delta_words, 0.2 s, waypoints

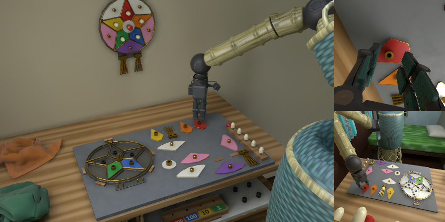R 123 772 1350, -1 100 -1, -21 -1 -98, 40. Camera 1626, -1 49 87, 100 3 0

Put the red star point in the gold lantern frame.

R left 1 down 22 cw 1
